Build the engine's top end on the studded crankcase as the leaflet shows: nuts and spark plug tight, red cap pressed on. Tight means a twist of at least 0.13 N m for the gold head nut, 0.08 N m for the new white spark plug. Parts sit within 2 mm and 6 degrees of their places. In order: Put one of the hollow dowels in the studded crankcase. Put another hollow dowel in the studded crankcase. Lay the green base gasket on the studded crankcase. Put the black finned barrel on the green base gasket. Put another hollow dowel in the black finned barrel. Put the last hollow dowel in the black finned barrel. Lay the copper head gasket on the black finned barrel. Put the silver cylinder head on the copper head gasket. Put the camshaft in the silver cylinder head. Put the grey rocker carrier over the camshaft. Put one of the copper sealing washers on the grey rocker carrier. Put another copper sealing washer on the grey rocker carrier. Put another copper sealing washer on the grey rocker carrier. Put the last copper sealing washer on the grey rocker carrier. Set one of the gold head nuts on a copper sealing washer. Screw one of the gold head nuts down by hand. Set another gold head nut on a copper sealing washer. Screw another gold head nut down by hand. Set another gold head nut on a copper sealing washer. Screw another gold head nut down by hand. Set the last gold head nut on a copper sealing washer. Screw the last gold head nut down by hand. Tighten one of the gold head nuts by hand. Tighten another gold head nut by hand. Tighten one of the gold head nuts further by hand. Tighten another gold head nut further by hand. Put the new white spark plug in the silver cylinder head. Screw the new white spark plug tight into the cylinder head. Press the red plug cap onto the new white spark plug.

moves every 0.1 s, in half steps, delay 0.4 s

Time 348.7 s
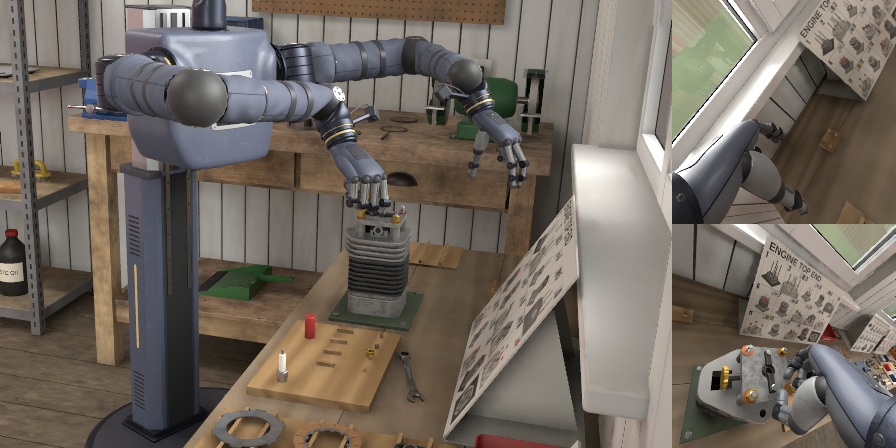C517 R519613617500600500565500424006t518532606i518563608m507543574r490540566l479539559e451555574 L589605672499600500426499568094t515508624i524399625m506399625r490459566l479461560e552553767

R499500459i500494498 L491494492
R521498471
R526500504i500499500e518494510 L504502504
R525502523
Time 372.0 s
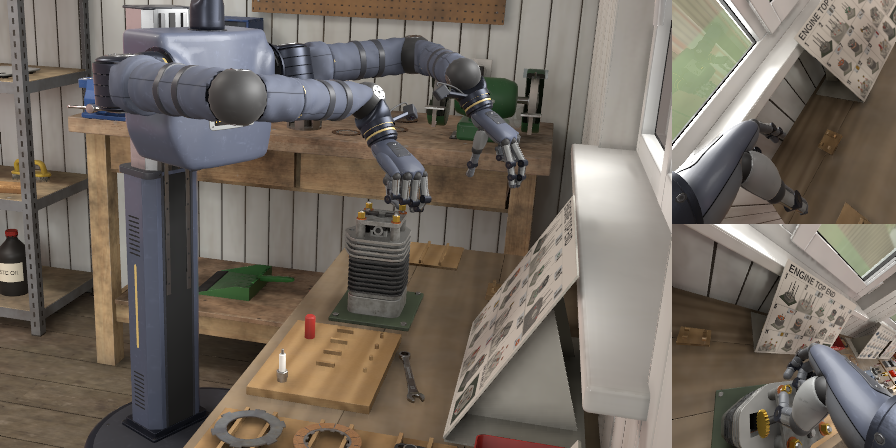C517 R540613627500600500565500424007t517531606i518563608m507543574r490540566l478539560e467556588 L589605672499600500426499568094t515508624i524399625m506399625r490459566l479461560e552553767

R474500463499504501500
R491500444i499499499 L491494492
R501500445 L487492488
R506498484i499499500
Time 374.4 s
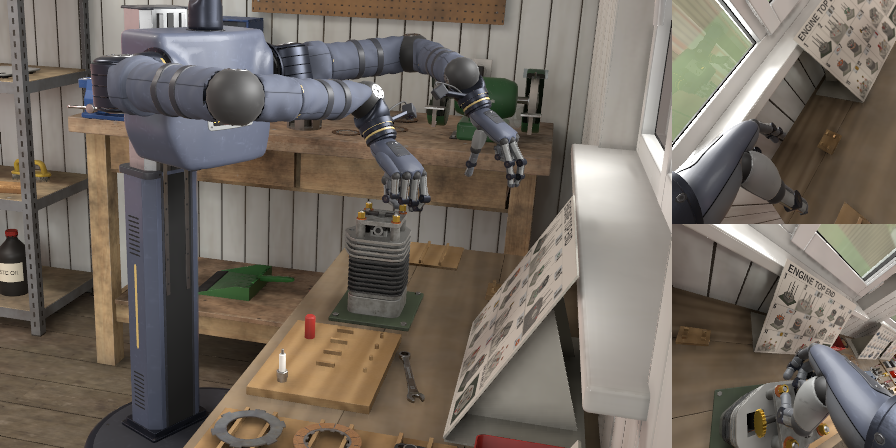C517 R539612627501600501565500424007t516531607i518563608m507543574r490540566l478539560e467556588 L588605671499600500426499568094t515508624i524399625m506399625r490459566l479461560e552553766

R475500464t498500501e478492480
R494500444e479496481 L493496493e501504499
R504498442t499500500e490498491
R502496462i498506502e501496501 L488492484
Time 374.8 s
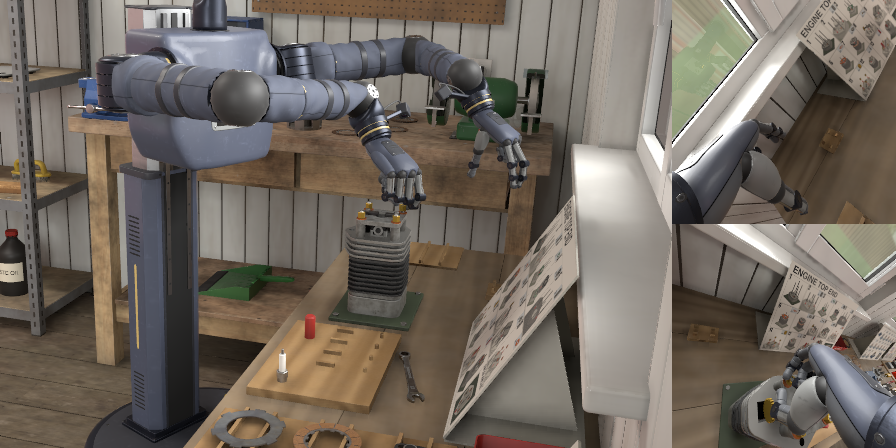C517 R537612628501600501567500426007t519532606i519563608m507543574r490540566l478539560e465556586 L589605672499600500426499567094t515508624i524399625m506399625r490459566l479461560e552552767

R508500497 L489498488
R529500513t499502498i500501500 L501500501
R526502528 L509508514
R502502542t506503498 L511506512
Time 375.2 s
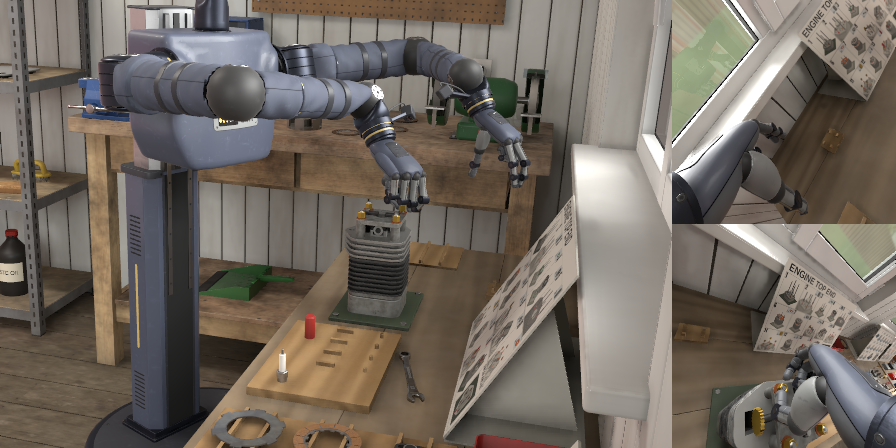C517 R538613622500600500566500425008t518530608i518562608m507543574r490540566l478539560e463555584 L588605671499600500426499568094t515508624i524399625m506399625r490459566l479461560e553553766

R482502529t506503497
R474500499t502500500
R475498480t500499500 L493496496
R469500475t499499501i499499500 L496498496
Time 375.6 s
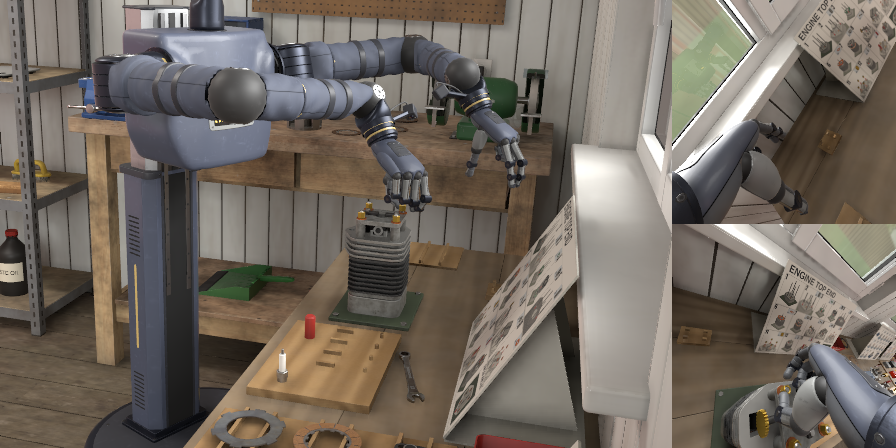C517 R540613627500600500565500424007t516531606i518563608m507543574r490540566l478539560e467556588 L589605672499600500426499568094t515508624i524399625m506399625r490459566l479461560e552553767

R475500464i499499500
R493500442e482492484 L492494490
R501500442i498499499 L488492486
R503498476
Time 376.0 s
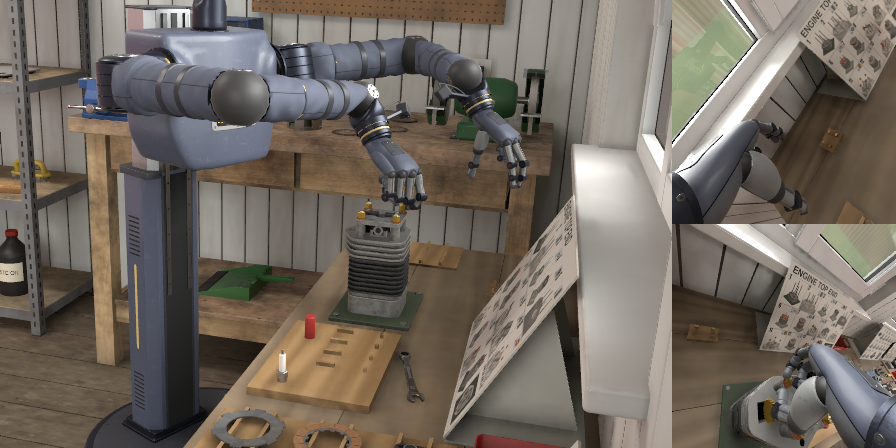C517 R537613628501600501567500426008t518531606i519565608m507543574r490540566l478539560e465556585 L590605672499600500426499567094t515508624i524399625m506399625r490459566l479461560e552553767

R510498507 L496498496
R517500520 L508506512
R512500516i500500501 L508504515
hold
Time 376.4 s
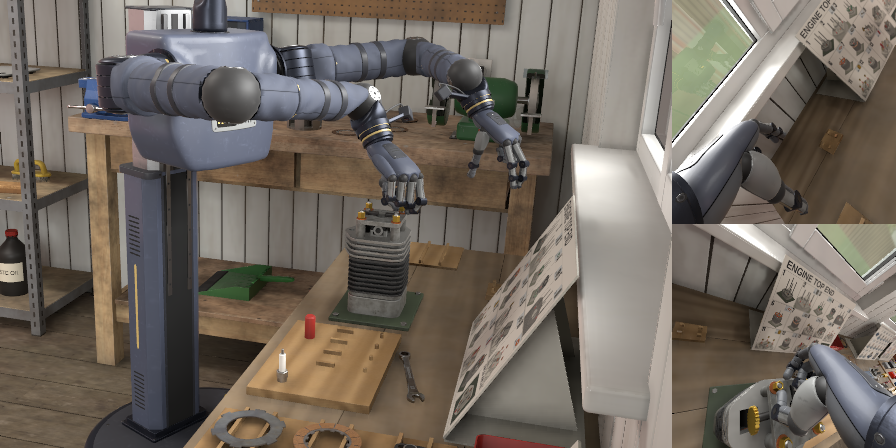C517 R537612620500600500565500424007t518531607i518562607m507543574r490540566l478539560e463555584 L587604669500600500427499568094t515508624i524399625m506399625r490459566l479461560e553553766

Rt507500500
Rt505501499 L501502499
R510500501 L503502500
R520500505 L501502499
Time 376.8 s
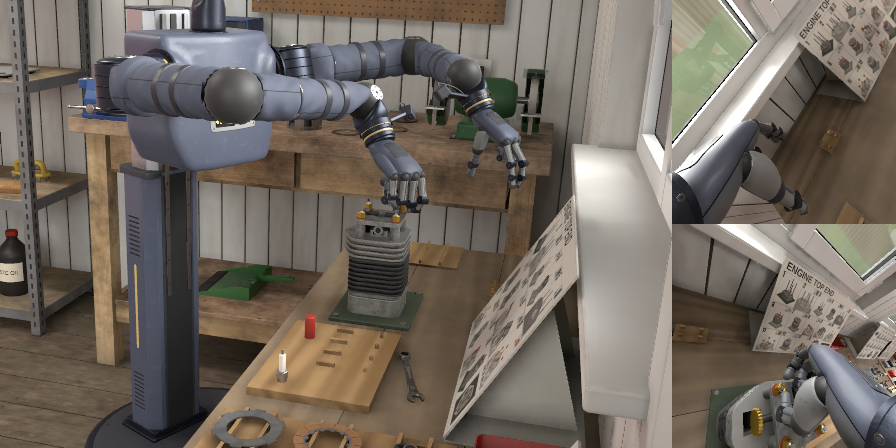C517 R538612623500600500565500424007t515530607i518562608m507543574r490540566l478539560e464556585 L588604671499600500426500568094t515508624i524399625m506399625r490459566l479461560e552554767

R519500512t503503498
R496500526t501503498
R473500530t499501499
R472500507t498500501
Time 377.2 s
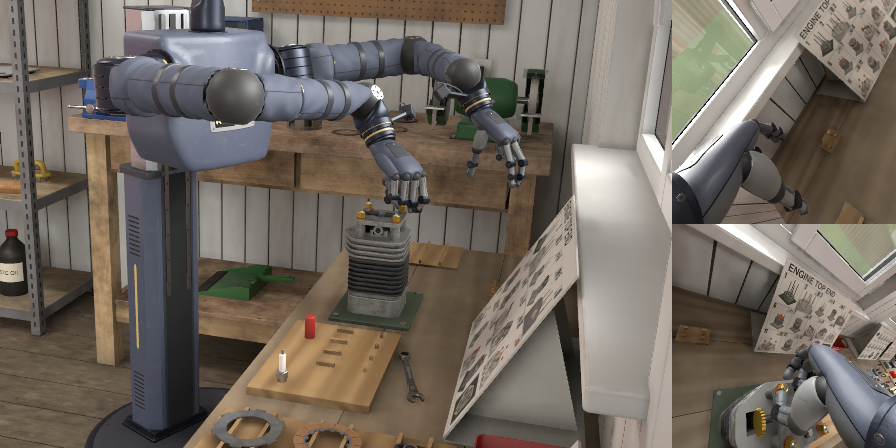C517 R540612624500600500565500424008t519530607i518562608m507543574r490540566l478539560e466556587 L588605671499600500426500568094t515508624i524399625m506399625r490459566l479461560e552554767

R477500484t498499501
R473502476t498499501
R473502467i499499499
R487500448e482494481 L491494492
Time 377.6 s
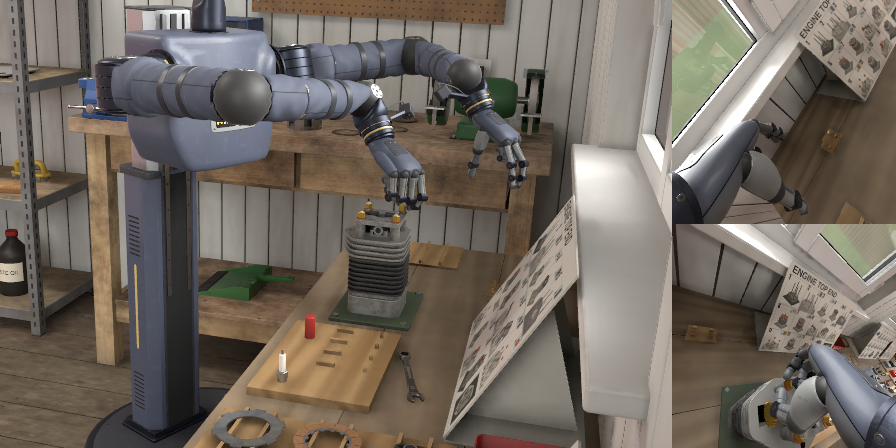C517 R538612628501600500566500424006t519532606i518563609m507543574r490540566l478539560e466556587 L588605671499600500426499568094t515508624i524399625m506399625r490459566l479461560e552554767

R501500442499506501500i498499499e487494488 Le501492499
R502500459 L489494488
R511500499i499501500 L492498490
R531498520t500501499i500501500 L504500504
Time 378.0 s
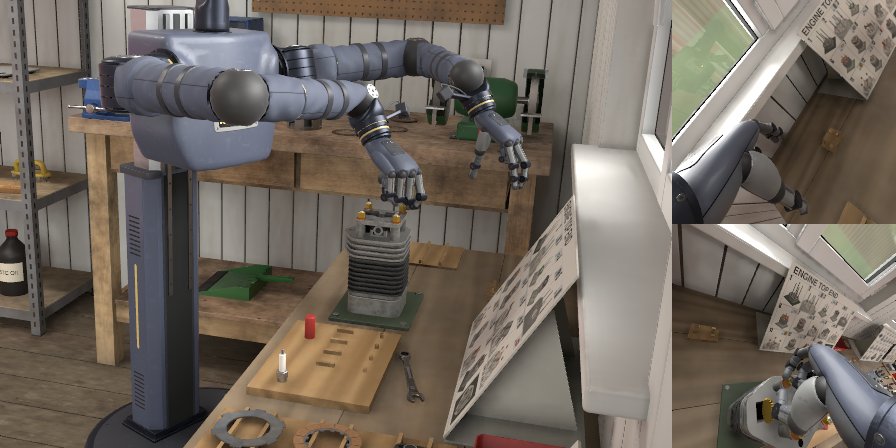C517 R538613627500600501568500426005t517531607i520560607m507543574r490540566l478539560e464556585 L590605673499600500426499567094t515508624i524399625m506399625r490459566l479461560e552552767

R529500531 L509504514
R504500544t507502499 L505502510
R487500542501498499500t510502498 L503502503
R481502507t504501499
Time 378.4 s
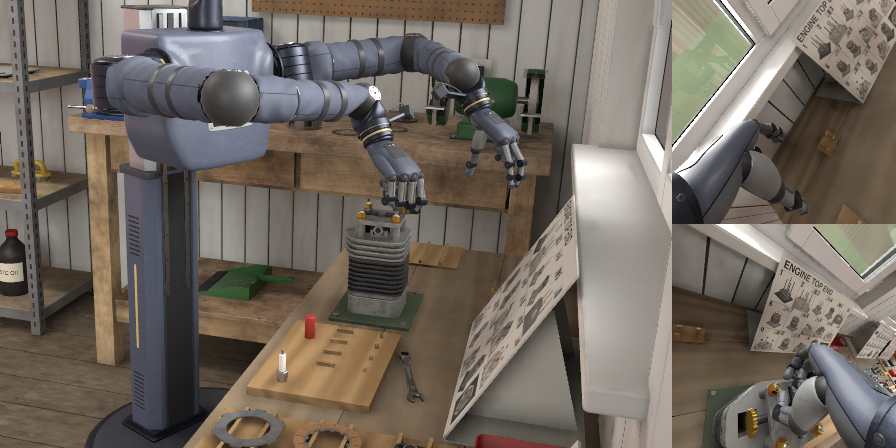C517 R539613621500600500565500424008t511530607i518563608m507543574r490540566l478539560e465556586 L588604670500600500427499568094t515508624i524399625m506399625r490459566l479461560e553553766

R478500483t501500500
R470500476t500499501e478494477 L495498493
R471500469e479492481 L495496493
R489502447499506501500i499498500e479496481 L493496493e501502499
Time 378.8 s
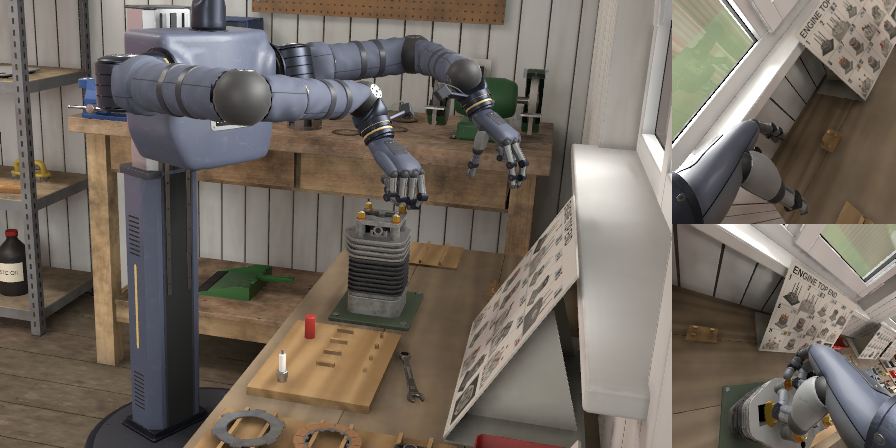C517 R538613628500600500566500425006t518532606i518563607m507543574r490540566l478539560e466556587 L589605672499600500426499568094t515508624i524399625m506399625r490459566l479461560e552553767

R501500439 L488492489e501498499
R501498463i498500501
R514500505i499500500
R532502524500500500500t500501499 L508504510
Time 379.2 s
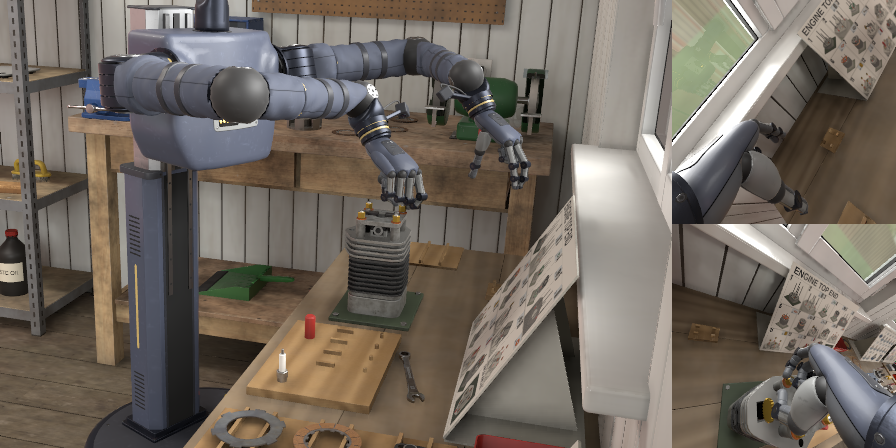C517 R538613626500600500567500426006t518531606i520562607m507543574r490540566l478539560e464556585 L590606673498600500426499567094t515508624i524399625m506399625r490459566l479461560e552553767

R527502533
R504500544t507501500 L505502507
R488500543501498499500 L503502503
R481502510t505501499
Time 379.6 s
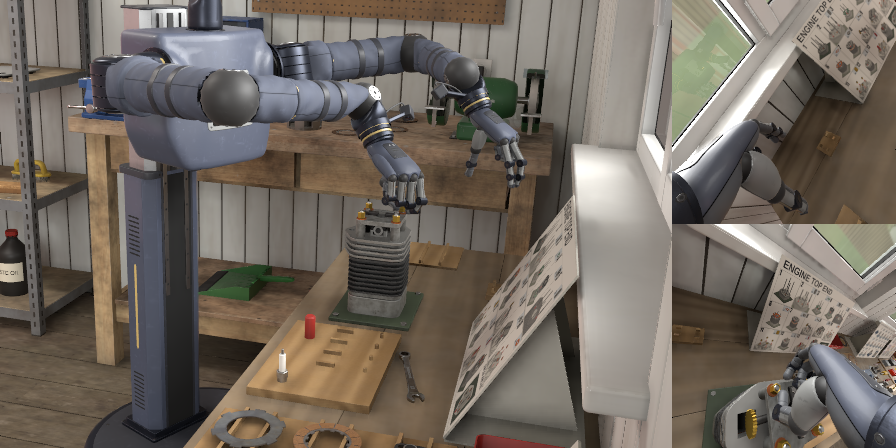C517 R539613621500600500564500424007t510531606i518562608m507543574r490540566l478539560e465556586 L588604670500600500427499568094t515508624i524399625m506399625r490459566l479461560e553553766

R477500484t501500500 L499500499
R470500476 L495498493
R473500467e479492481
R490500448i499500500e481492483 L492496490e503496494
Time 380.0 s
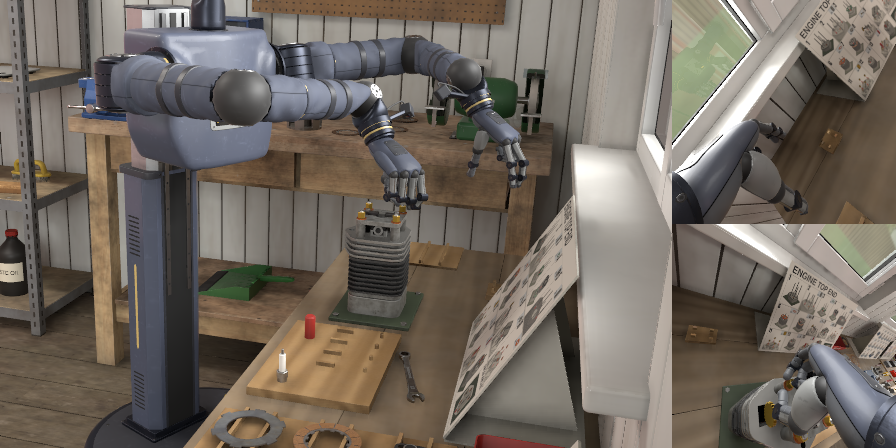C517 R538613628500600500565500424006t517532606i518562608m507543574r490540566l478539560e466556587 L589605672499600500426499568094t515508624i524399625m506399625r490459566l479461560e552553767

R503500440499506501500 Le503492494
R503498457i498505502 L489492488
R505500494
R526500510 L501500499
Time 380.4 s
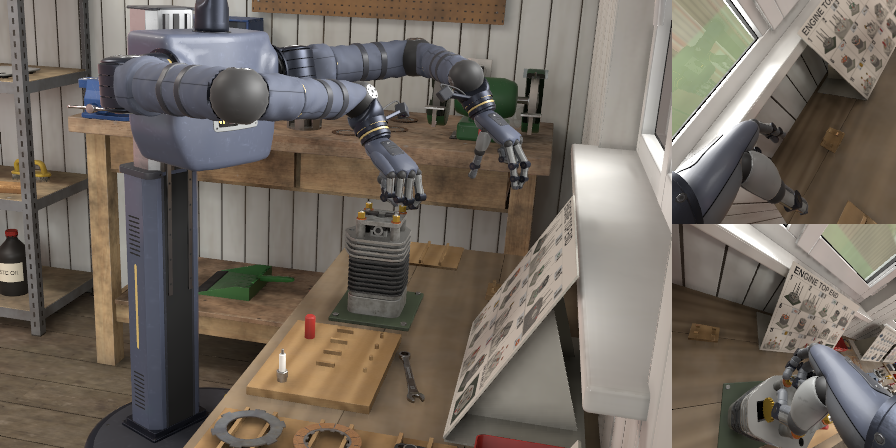C517 R538613627500600501568500426004t518531606i520558606m507543574r490540566l478539560e464556585 L590606673499600500426499567094t515508624i524399625m506399625r490459566l479461560e552553767

R531500520t500502498 L509504511
R511500521 L508504512
R489500509500500500500t504504497
R481500497t501501499
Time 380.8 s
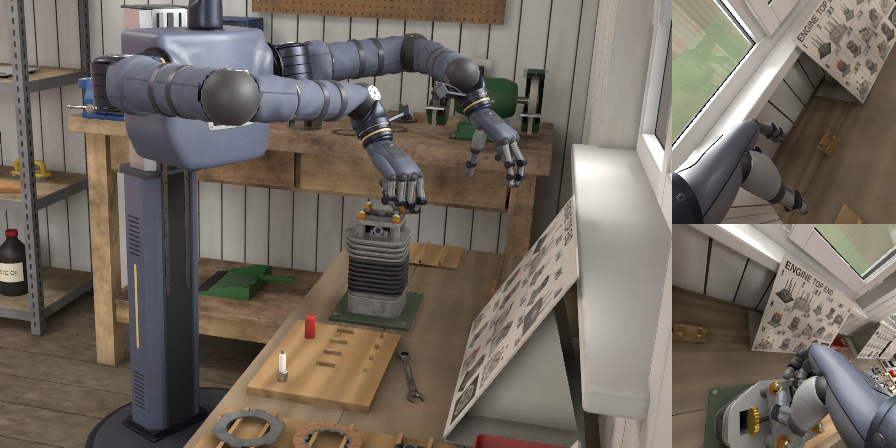C517 R538613622500600500565500424009t514529608i518563608m507543574r490540566l478539560e465556586 L587604669500600500427500568094t515508624i524399625m506399625r490459566l479461560e553553765

R484498491
Rt499499501 L499498499
R500500500 L501502499
L501502499
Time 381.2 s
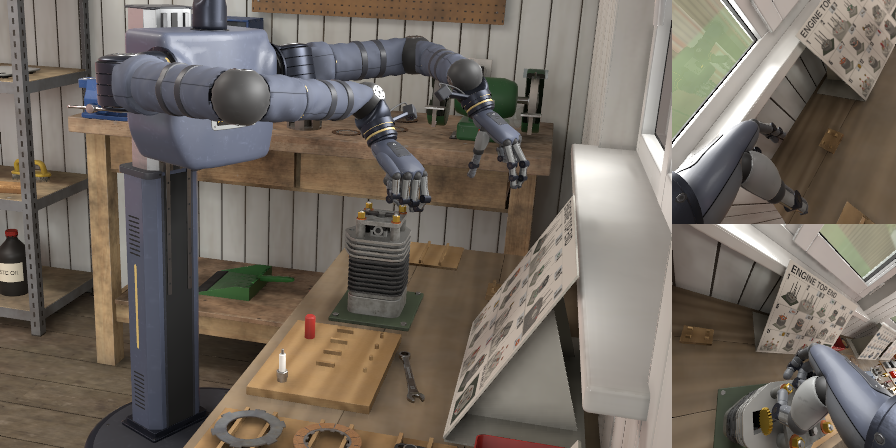C517 R539613625500600500565500424006t518532606i518563608m507543574r490540566l478539560e465556586 L589605671499600500426499568094t515508624i524399625m506399625r490459566l479461560e552553767

hold
hold
hold
hold
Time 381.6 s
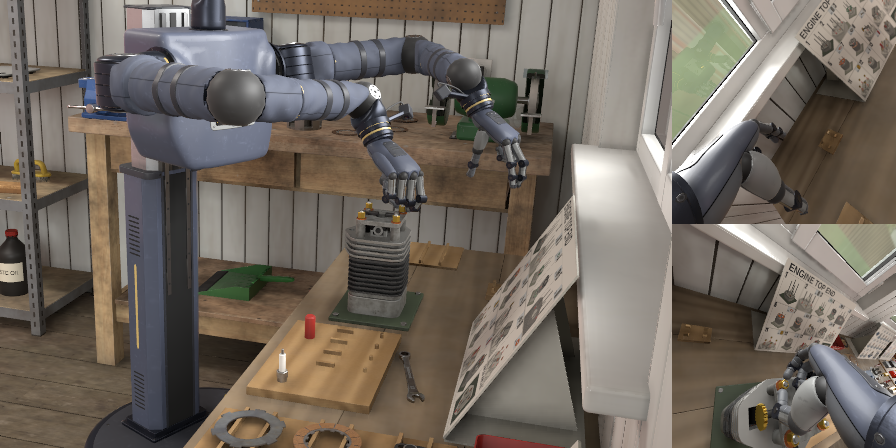C517 R538613624500600500565500424007t517531607i518563608m507543574r490540566l478539560e465556585 L589605671499600500426499568094t515508624i524399625m506399625r490459566l479461560e552553766

R497500500
hold
hold
hold
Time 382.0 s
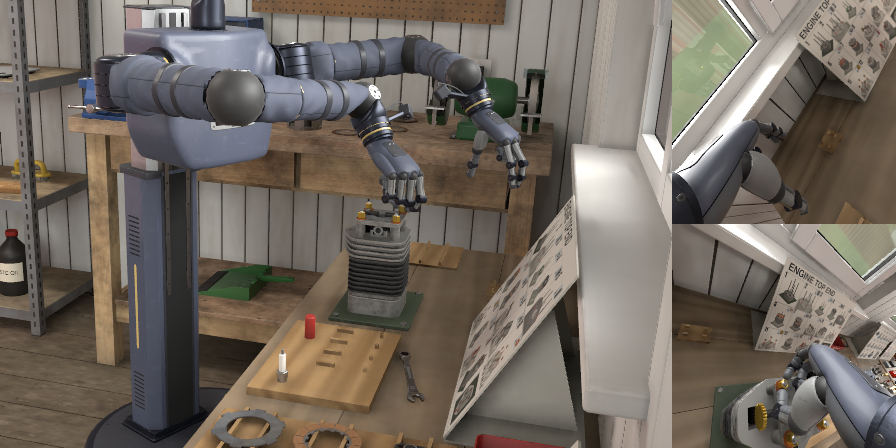C517 R538613624500600500565500424007t517531607i518563608m507543574r490540566l478539560e465556585 L588605671499600500426499568094t515508624i524399625m506399625r490459566l479461560e552553766

R506498505
R512498511
R505500521
R494500524
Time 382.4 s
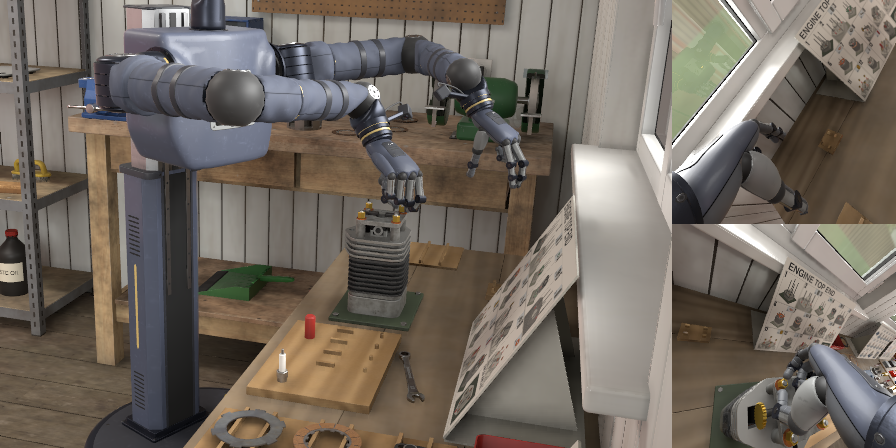C517 R537613624500600500565500424007t517531607i518563608m507543574r490540566l478539560e465556585 L588605671499600500426499568094t515508624i524399625m506399625r490459566l479461560e552553766

R486500506
R484500485e485490487
R475500477i500498499e481492480 Le499498501
R467500473e478498477
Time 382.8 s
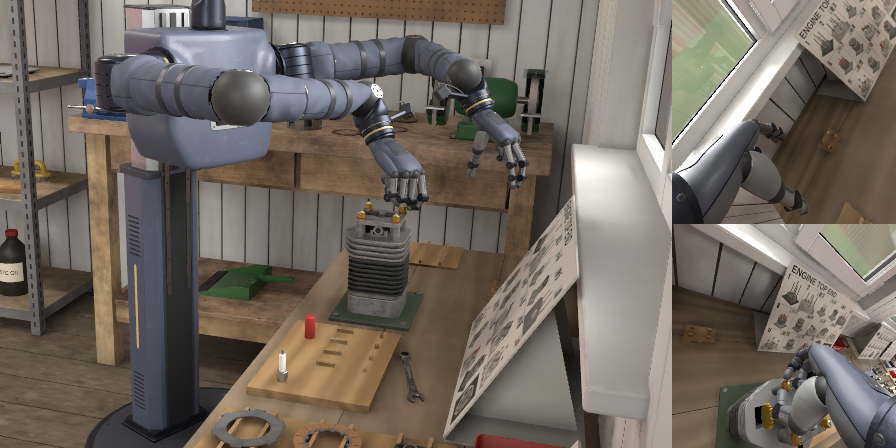C517 R538612628500600500565500424007t517531607i518563608m507543574r490540566l478539560e467556588 L589605671499600500426499568094t515508624i524399625m506399625r490459566l479461560e552553766

R481502456499504501500
R498502442 L488494492
R502500456i498497499
R513498501i499500500
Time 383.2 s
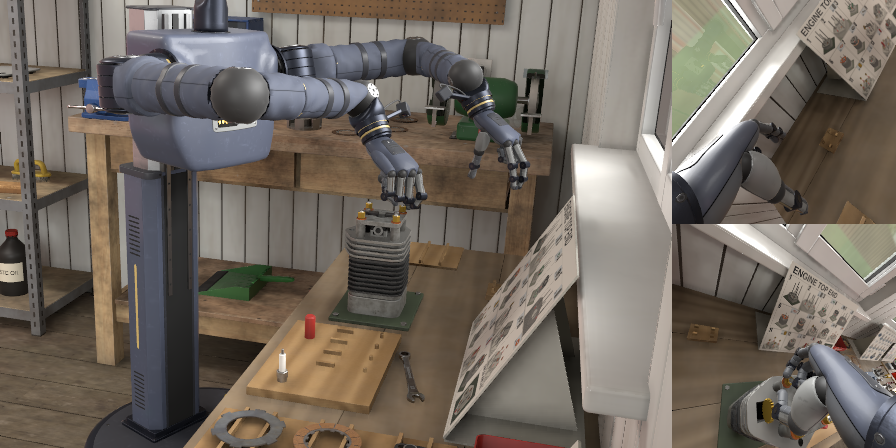C517 R537612628501600501567500426008t517531607i519565609m507543574r490540566l478539560e465555585 L590605672499600500426499567094t515508624i524399625m506399625r490459566l479461560e552552767

R528500525 L505502507
R533500529 L508504512
R509500538 L503502506
R488502546t513500500e514498515 L501502501
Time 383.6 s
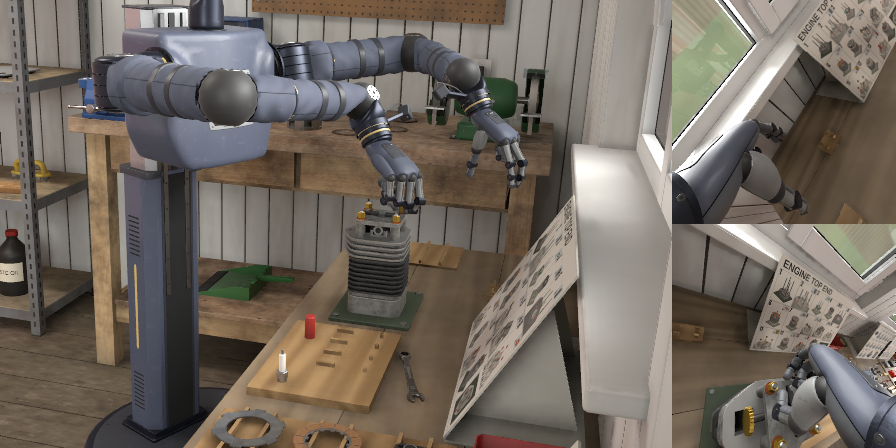C517 R537612620500600501565500424007t517531607i518562607m507543574r490540566l478539560e463556584 L587604669500600501427499568094t515508624i524399625m506399625r490459566l479461560e553552766

R483504522t509501499e500496500
R481500491t502500499e484496482
R472498477t499500500e478498477 L496498496
R469500472e476500476 L495498493
